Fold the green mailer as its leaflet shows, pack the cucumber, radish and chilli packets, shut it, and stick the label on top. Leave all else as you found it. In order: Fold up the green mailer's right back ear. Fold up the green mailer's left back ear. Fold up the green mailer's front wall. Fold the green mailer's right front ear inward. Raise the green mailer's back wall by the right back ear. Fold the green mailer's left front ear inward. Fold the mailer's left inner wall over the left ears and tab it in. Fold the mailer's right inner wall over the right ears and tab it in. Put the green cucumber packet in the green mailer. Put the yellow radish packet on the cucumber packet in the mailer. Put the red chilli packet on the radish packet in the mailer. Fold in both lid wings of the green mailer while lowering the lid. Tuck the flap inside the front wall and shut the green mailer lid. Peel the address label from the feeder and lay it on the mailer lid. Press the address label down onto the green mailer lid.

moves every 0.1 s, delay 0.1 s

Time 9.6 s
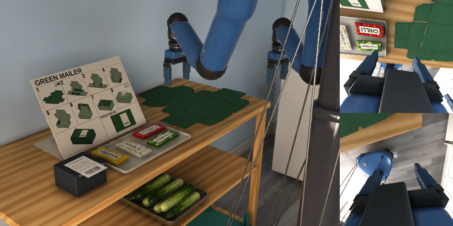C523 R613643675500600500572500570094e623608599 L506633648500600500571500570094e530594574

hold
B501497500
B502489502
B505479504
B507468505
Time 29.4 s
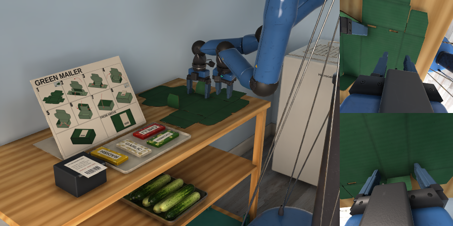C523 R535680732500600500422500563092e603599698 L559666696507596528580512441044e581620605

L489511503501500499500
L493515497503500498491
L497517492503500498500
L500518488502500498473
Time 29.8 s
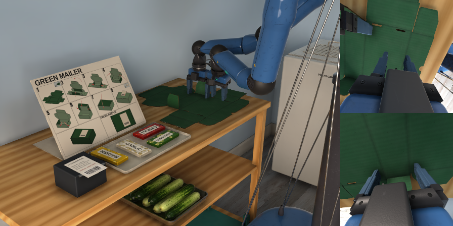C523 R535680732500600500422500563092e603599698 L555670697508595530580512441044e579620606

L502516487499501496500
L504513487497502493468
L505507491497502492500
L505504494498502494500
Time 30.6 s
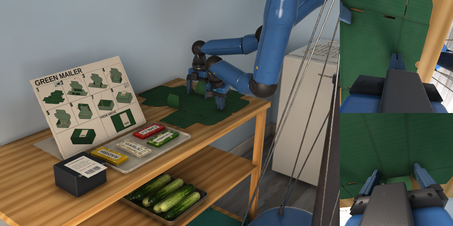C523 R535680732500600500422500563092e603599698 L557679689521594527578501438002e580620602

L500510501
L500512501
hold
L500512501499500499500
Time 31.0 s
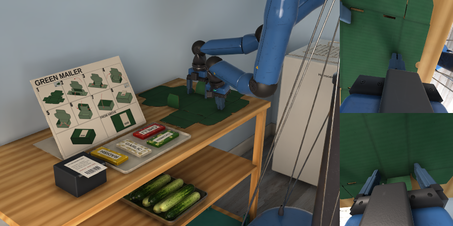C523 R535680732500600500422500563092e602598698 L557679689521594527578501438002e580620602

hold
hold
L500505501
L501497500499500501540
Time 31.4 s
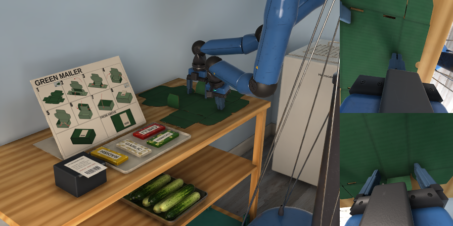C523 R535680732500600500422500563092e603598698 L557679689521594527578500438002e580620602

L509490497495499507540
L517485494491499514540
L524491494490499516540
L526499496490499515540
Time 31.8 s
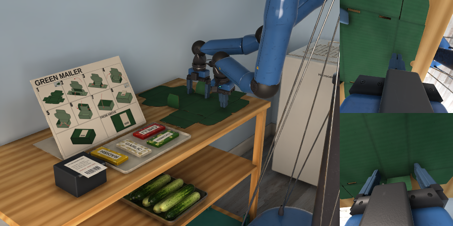C523 R535680732500600500422500563092e603599698 L561675687510597520578505438002e582621601

L522502498492499512529
L515502499494499508500
L508501499497500504500
L502501500499500501500
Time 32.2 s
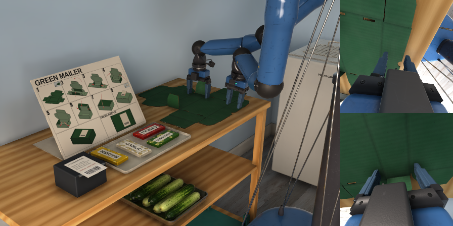C523 R535680732500600500422500563092e603599698 L571675685491599509578512438045e585621601

hold
hold
hold
hold
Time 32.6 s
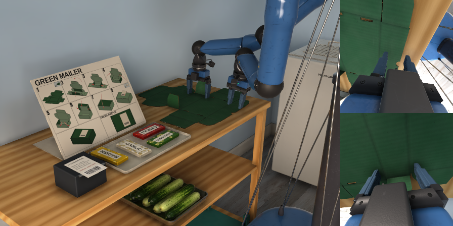C523 R535680732500600500422500563092e603599698 L572675685490599508578513438045e585621601

hold
hold
L500500501
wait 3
L499509500500501500500
R505513499 L498516500
L497514500500501500500
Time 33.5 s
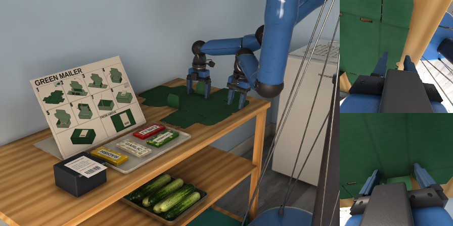C523 R535680732500600500422500563092e603599698 L572676685490599508577513438045e585621601

L497508502
L495504505
L493503507
L492502508500500500500
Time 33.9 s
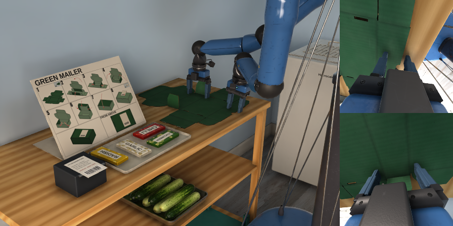C523 R535680732500600500422500563092e603598698 L571680685491599508577512437045e585621601

L492501507
L494499506
L495496506
L495492506504500499500
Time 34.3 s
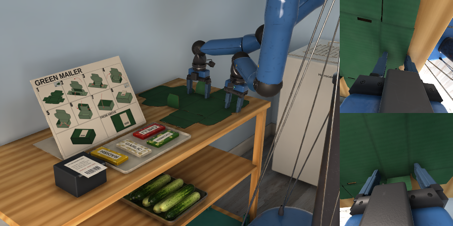C523 R535680732500600500422500563092e603598698 L570680686492599506577511437047e584620604

L494489507507500497500
L493487508508499496500
L492485509509499495500
L490485510509500496500
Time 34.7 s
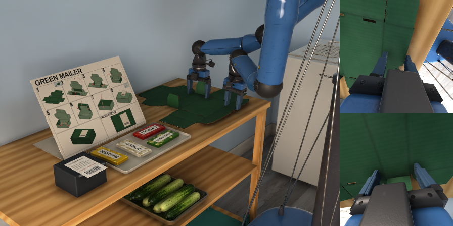C523 R535680732500600500422500563092e603598698 L569676686497599512577510438047e584621601

L490486509506500497500
L493487507504500497500
L493488508504500497500
L490490509504500497500
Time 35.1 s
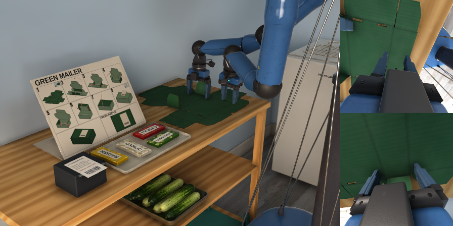C523 R535680732500600500422500563092e603599698 L566669690503597522578511439045e583621600

L488493511504500497500
L487496513
L486500514
L484503513500500500500
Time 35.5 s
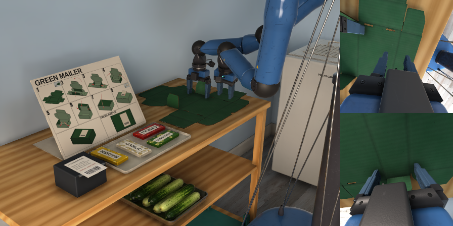C523 R535680732500600500422500563092e603599698 L561666694507596527579512439045e581620603

L485507509
L489511503502500499500
L493515497503500498491
L497518492503500498500
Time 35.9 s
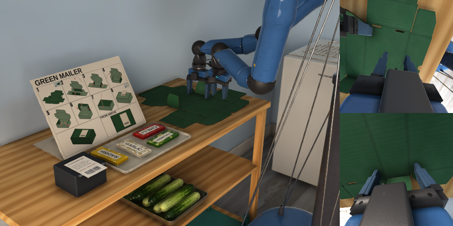C523 R535680732500600500422500563092e603599698 L555668697508596528579512440045e579620607

L499518488502500498473
L502516486499501495500
L504513487497502493484
L504508491497503493500
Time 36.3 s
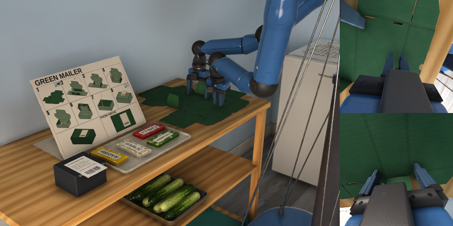C523 R535680732500600500422500563092e603598698 L555676692513594530579509439018e580620602

L504504495498502494500
L503504498498501496500
L501505500
L500506501
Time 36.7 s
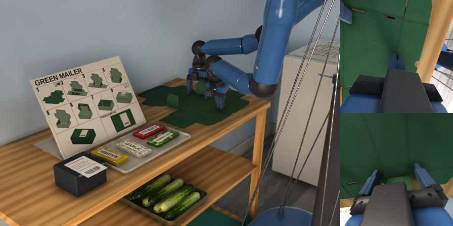C523 R535680732500600500422500563092e603599698 L557678689521594527577500437003e580620602

L500507501
L500509501
L500512501
hold
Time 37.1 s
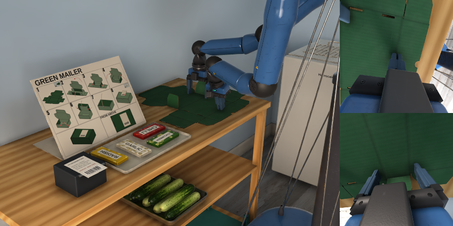C523 R535680732500600500422500563092e602598698 L557679689521594527577500437003e580620602

hold
R504515499 L500504501500500500540
R504516500 L502497501498500501540
R504516500 L512492499491500509540
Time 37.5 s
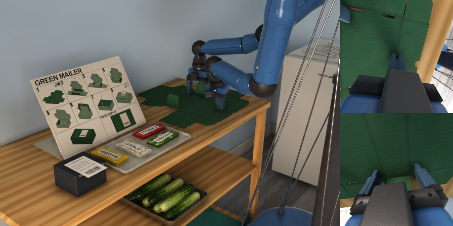C523 R535680732500600500422500563092e602598698 L557679689521594527577501437003e580620602

L521489498485500518540
L523494499485500518540
L518500502489499513540
L509508502493499507533
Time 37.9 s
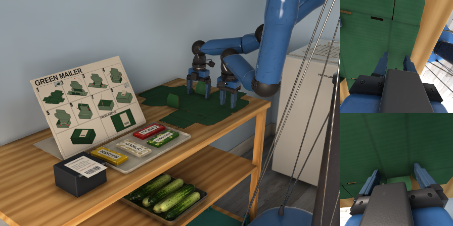C523 R535680732500600500422500563092e602598698 L565675687501599510577506436046e583620604

L501514502
L497513503
L497509503
L497505503
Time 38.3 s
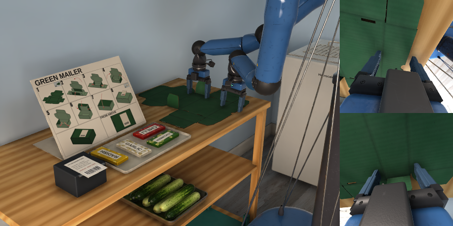C523 R535680732500600500422500563092e602598698 L568679687494600504577507437079e583620607

L496503504
L494503505
L493503506
L493503506
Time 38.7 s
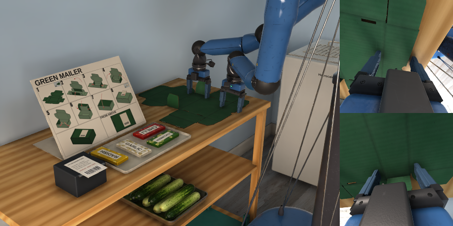C523 R535680732500600500422500563092e602598699 L567680688495600504577506436080e583620608

L493503506
hold
L495503504501500501500
hold
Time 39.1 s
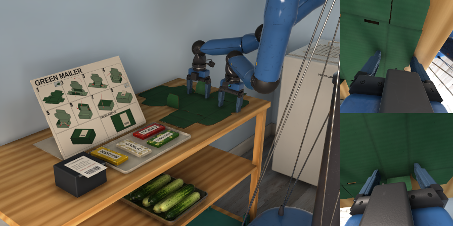C523 R535680732500600500422500563092e602598699 L566680689496600504577506436081e582619609

hold
L494503505
hold
L493502506502500502500
L492502507
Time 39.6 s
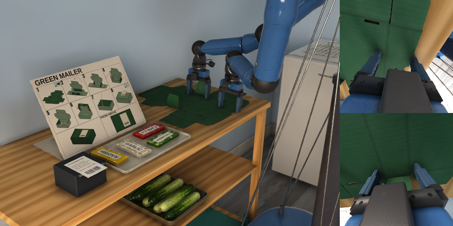C523 R535680732500600500422500563092e602598699 L566680689496600503577505436082e582619609

L492501507
L492500507502500503507
L492499507
L493497507503500503500
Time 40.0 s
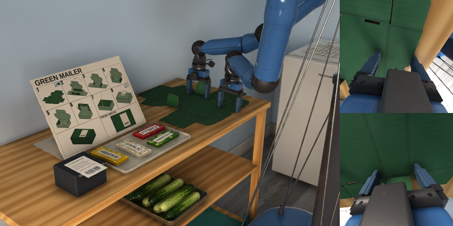C523 R535680732500600500422500563093e602597699 L566680689495600504577506436082e582619609

L494495507503500503500
L494493507503500503500
L494491507503499503500
L494490507503499502500
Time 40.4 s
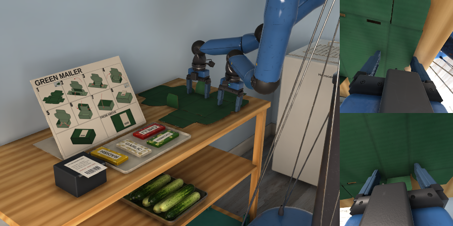C523 R534680733500600500423500563093e602597699 L565678689493600506576509436082e583620608

L493489508505500499500
L493488508507500497500
L493491507506499498500
hold
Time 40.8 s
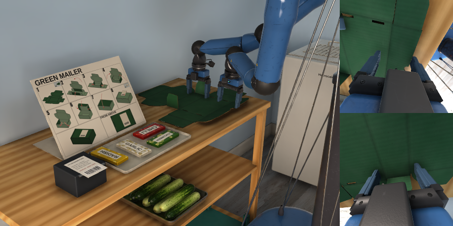C523 R534680733500600500423500563093e602597699 L565673689496599511577510437082e583620606

hold
hold
L490494509505501499500
L486489512508501497500
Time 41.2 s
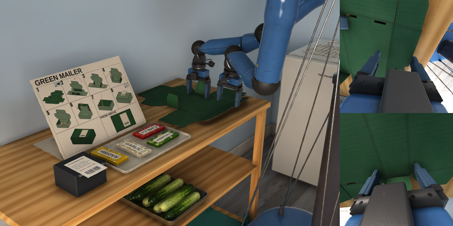C523 R534680733500600500423500563093e602597699 L564673690497599512577510437082e583620606

L484487514509501496500
L487490511508501495500
L489491510507500495500
L490493511505500496496
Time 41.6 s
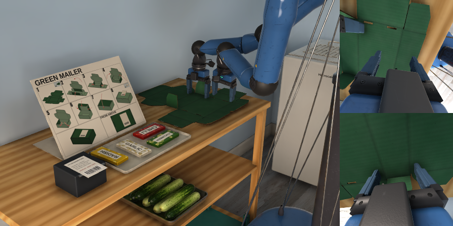C523 R534680733500600500423500563092e602598699 L559667694504597524577512438080e581620605

L488495513503500497500
L487499513501500499484
L488504510
L489508506500500500472
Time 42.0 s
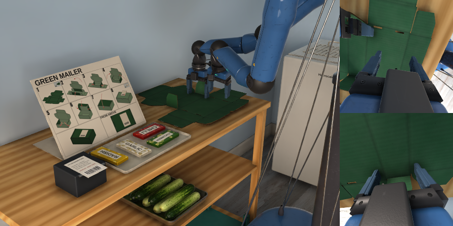C523 R534680733500600500423500563092e602598699 L554666699507596528578512438064e578619609

L494512499501500499500
L498516493502500498486
L500519489503500497500
L502519487502500497481
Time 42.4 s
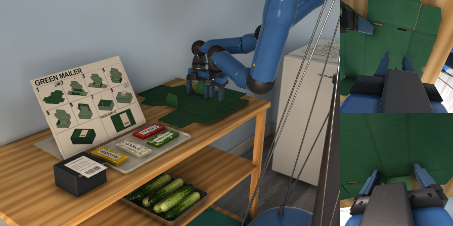C523 R534680733500600500423500563092e602598699 L553672696510595531578512438036e579620606

L503516486499501496500
L503513487497502493484
R505515498 L504509490497503492500
R505514498 L504505495497502494500
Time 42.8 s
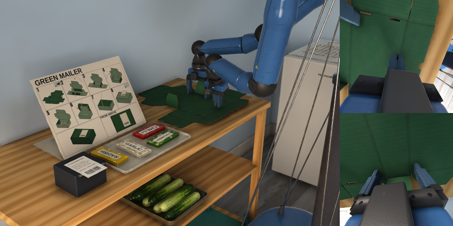C523 R534680733500600500423500563092e602598699 L555677690519594528577504436003e579620603

R505513498 L502504498498501497500
L501505500
L500507501
L499507501
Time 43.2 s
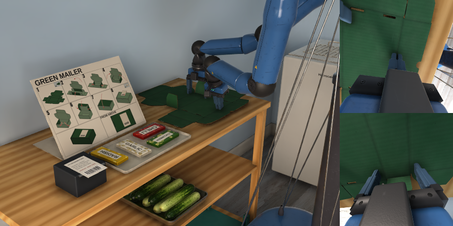C523 R534680733500600500423500563092e602598698 L556679689522594526576501435003e579620603

L499509501
L499512501
hold
hold
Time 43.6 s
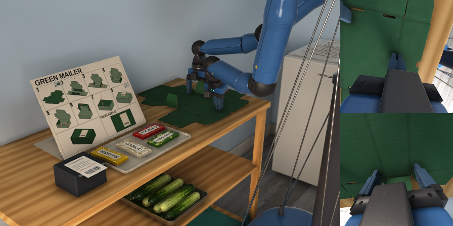C523 R534680732500600500422500563092e602597699 L556679689522594527576501435004e579620603

R504515500 L499504501499500500540
R503517500 L501495500499500501540
R503517501 L509485497496500507540
L517480494492499513540
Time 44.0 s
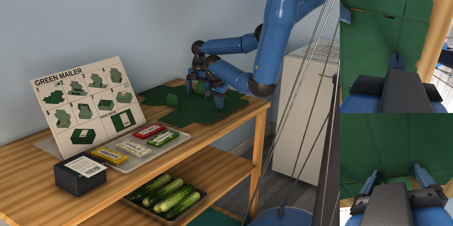C523 R534680732500600500422500563092e602597699 L557677688520595525576501435011e579620603

L524486494490499516526
L528495495490499515500
L522504497492499512500
L513510498494500509500
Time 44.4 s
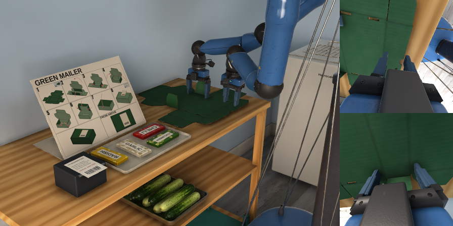C523 R534680732500600500422500563092e601597699 L568671685497599512576511436044e584621600

L505508500496500504500
hold
hold
hold
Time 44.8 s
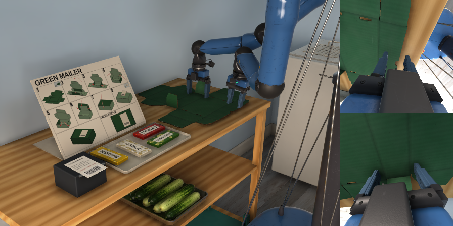C523 R534680732500600500422500563092e601597699 L571673684491599508575512435044e585621600

hold
hold
L497502504
L497503504
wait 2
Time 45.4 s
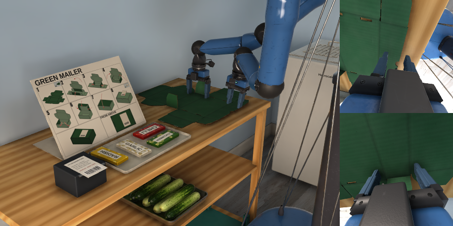C523 R534680732500600500422500563092e601597699 L571674684491599508575512435044e585621601

hold
R505517500 L496508503501500502500
R506517499 L495514504503500504500
R507517498 L496514504
L497511504501500501500
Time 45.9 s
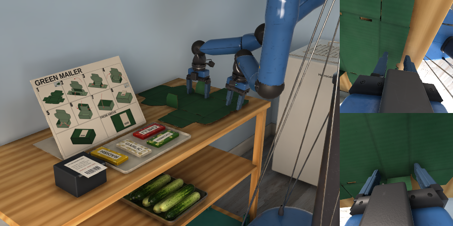C523 R534680732500600500422500563092e602598699 L570677685488599510575516436044e585621600

L495507505
L493503506
L492502508501500501500
L492501508
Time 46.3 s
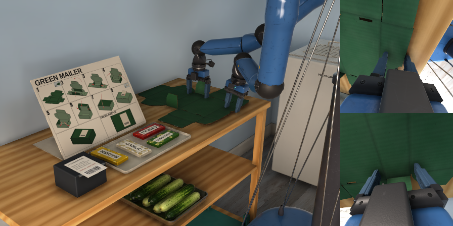C523 R534680732500600500422500563092e602598699 L568679686487599511575517436045e585621601

L492499508503500503500
L491496508504500505500
L491492509506500504500
L492490510508500502507
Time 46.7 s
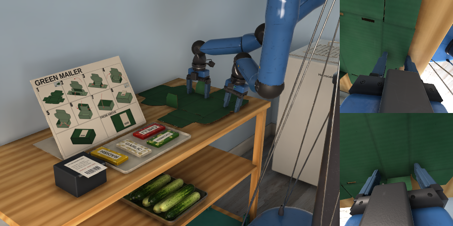C523 R534680733500600500422500563092e602598699 L568679686485598512574519436048e585621600

L492489510509499500500
L491489511509499497500
L489489512508499495500
L488489513506499494500
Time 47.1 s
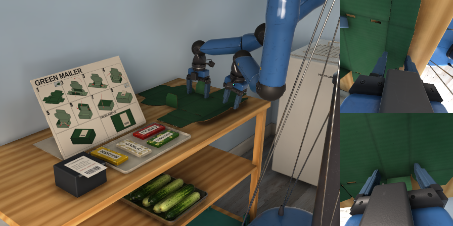C523 R534680733500600500422500563092e602597699 L567674687488597521575523437048e585621596

L489489512503500493500
L489490512502501492500
L489492512502501491500
L488493513501500492500
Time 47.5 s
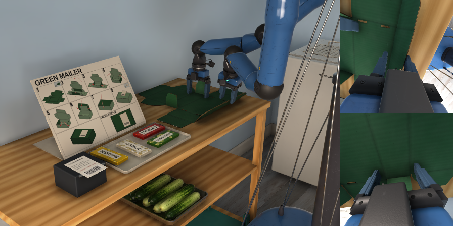C523 R534680733500600500422500563092e602598699 L563669691500596527576517438046e583621599

L486495515500500495500
L484497516
L483501513
L484505510501500500500
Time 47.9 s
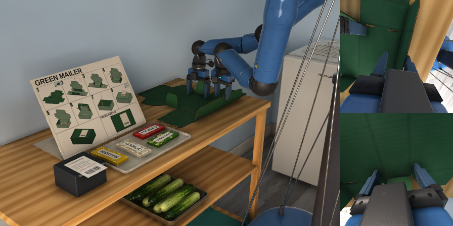C523 R534680733500600500422500563092e602598699 L557667696508596527577511437046e579619607

L487509504502500499500
L490513499503499499490
L494518493503500499500
L497520489502500498500
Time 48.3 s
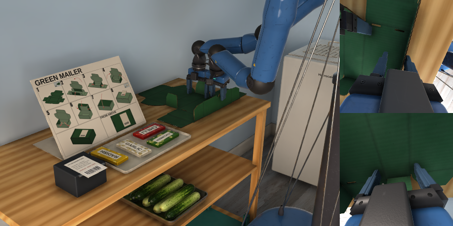C523 R534680733500600500422500563092e602598699 L554670697510595529578511438046e579619607

L499519486499501496477
L500515487497503495470
L501510491497503494500
L500507496498502495500
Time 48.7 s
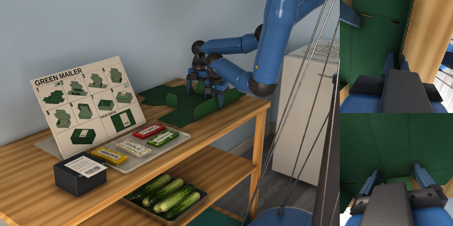C523 R534680733499600500422500563092e602597699 L555676690518594528576504435008e579620603

L499508498498500497500
L499509498
L499511498499500499497
L499512499
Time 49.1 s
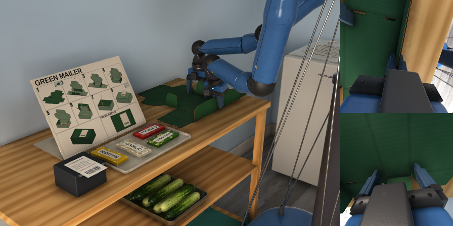C523 R534680733500600500422500563092e602598699 L555677690522594526576501435007e579620604

R507515498 L499515499499499499500
R507514498 L499517499
L500514499
hold
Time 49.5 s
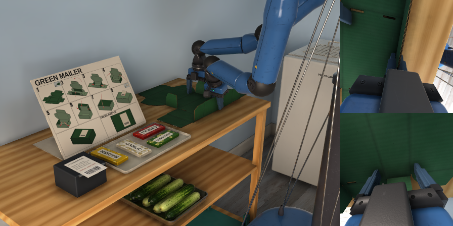C523 R534680733500600500422500563092e602598699 L555679690522594526575501434007e579620604

L500513499
R506513498
R506512498
R506506498
R506496498
